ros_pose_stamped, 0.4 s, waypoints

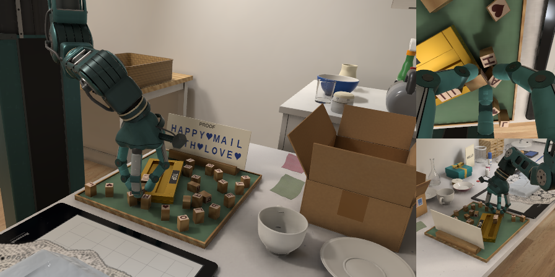R 419 -39 47, 3 -4 -100, -31 -95 3, 22, tips 0 -19 152, 16 9 152, -17 10 152. Base. Camera 923 -443 399, -60 72 -35, 75 65 8
pose: {position: {x: 0.4188, y: -0.0387, z: 0.0474}, orientation: {x: 0.987, y: -0.158, z: 0.018, w: 0.018}}
gripper: {position: 0.0216}
thumb: {thumb_x: 0.0000, thumb_y: -0.0194, thumb_z: 0.1520}
index: {index_x: 0.0163, index_y: 0.0094, index_z: 0.1519}
middle: {middle_x: -0.0165, middle_y: 0.0095, middle_z: 0.1521}
base: {forward: 0.0000, left: 0.0000, turn_left: 0.000}

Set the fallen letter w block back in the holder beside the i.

pose: {position: {x: 0.4179, y: -0.0375, z: 0.0466}, orientation: {x: 0.987, y: -0.158, z: 0.019, w: 0.018}}
gripper: {position: 0.0184}
thumb: {thumb_x: 0.0000, thumb_y: -0.0180, thumb_z: 0.1517}
index: {index_x: 0.0130, index_y: 0.0074, index_z: 0.1516}
middle: {middle_x: -0.0148, middle_y: 0.0084, middle_z: 0.1514}
base: {forward: 0.0002, left: 0.0000, turn_left: 0.000}
